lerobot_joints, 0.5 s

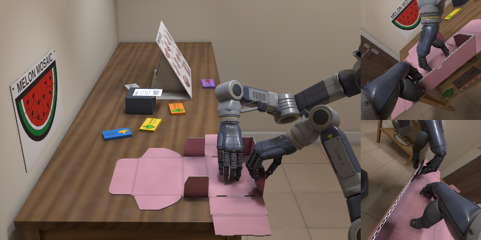R joints 15 61 -48 69 74 -89 -52, 531 -16 797, 2 1 -100, -1 100 1, 76, tips 15 2 124, 21 92 125, 4 93 125, -12 92 122, -28 94 108. L joints 26 45 -61 120 15 -101 42, 465 72 834, 16 -2 -99, -98 13 -16, 9, tips 13 -36 123, 20 -59 124, 4 -60 123, -12 -59 122, -27 -61 110. Torso joints 414. Base. Camera 679 1062 1464, 1 -91 -42, -100 -1 -1
{"right_j1.pos": 15.0, "right_j2.pos": 60.9, "right_j3.pos": -47.6, "right_j4.pos": 68.8, "right_j5.pos": 74.5, "right_j6.pos": -89.1, "right_j7.pos": -51.9, "right_grip.pos": 79, "right_thumb_x.pos": 14.9, "right_thumb_y.pos": 2.0, "right_thumb_z.pos": 124.5, "right_index_x.pos": 21.1, "right_index_y.pos": 92.2, "right_index_z.pos": 125.2, "right_middle_x.pos": 4.0, "right_middle_y.pos": 92.9, "right_middle_z.pos": 125.1, "right_ring_x.pos": -12.4, "right_ring_y.pos": 92.4, "right_ring_z.pos": 121.9, "right_little_x.pos": -27.6, "right_little_y.pos": 93.6, "right_little_z.pos": 107.6, "left_j1.pos": 26.0, "left_j2.pos": 44.9, "left_j3.pos": -60.6, "left_j4.pos": 120.0, "left_j5.pos": 14.9, "left_j6.pos": -100.6, "left_j7.pos": 41.8, "left_grip.pos": 9, "left_thumb_x.pos": 13.2, "left_thumb_y.pos": -35.8, "left_thumb_z.pos": 123.0, "left_index_x.pos": 20.4, "left_index_y.pos": -59.4, "left_index_z.pos": 124.2, "left_middle_x.pos": 4.3, "left_middle_y.pos": -59.5, "left_middle_z.pos": 122.7, "left_ring_x.pos": -12.2, "left_ring_y.pos": -58.9, "left_ring_z.pos": 121.7, "left_little_x.pos": -27.2, "left_little_y.pos": -61.0, "left_little_z.pos": 109.7, "t1.pos": 414.3, "forward.pos": 0.0, "left.pos": 0.0, "turn_left.pos": 0.0}

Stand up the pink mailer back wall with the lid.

{"right_j1.pos": 14.8, "right_j2.pos": 59.7, "right_j3.pos": -48.3, "right_j4.pos": 67.6, "right_j5.pos": 73.9, "right_j6.pos": -88.3, "right_j7.pos": -53.0, "right_grip.pos": 77, "right_thumb_x.pos": 15.9, "right_thumb_y.pos": 7.8, "right_thumb_z.pos": 125.3, "right_index_x.pos": 21.1, "right_index_y.pos": 92.0, "right_index_z.pos": 125.2, "right_middle_x.pos": 3.0, "right_middle_y.pos": 101.4, "right_middle_z.pos": 126.4, "right_ring_x.pos": -12.3, "right_ring_y.pos": 92.3, "right_ring_z.pos": 121.9, "right_little_x.pos": -27.6, "right_little_y.pos": 94.6, "right_little_z.pos": 107.1, "left_j1.pos": 23.6, "left_j2.pos": 55.3, "left_j3.pos": -51.1, "left_j4.pos": 116.7, "left_j5.pos": 28.4, "left_j6.pos": -103.7, "left_j7.pos": 35.9, "left_grip.pos": 25, "left_thumb_x.pos": 13.5, "left_thumb_y.pos": -23.8, "left_thumb_z.pos": 122.9, "left_index_x.pos": 20.4, "left_index_y.pos": -71.4, "left_index_z.pos": 124.2, "left_middle_x.pos": 4.3, "left_middle_y.pos": -69.3, "left_middle_z.pos": 123.6, "left_ring_x.pos": -12.2, "left_ring_y.pos": -71.3, "left_ring_z.pos": 121.7, "left_little_x.pos": -27.2, "left_little_y.pos": -75.2, "left_little_z.pos": 109.7, "t1.pos": 412.9, "forward.pos": 0.0, "left.pos": 0.0, "turn_left.pos": 0.0}
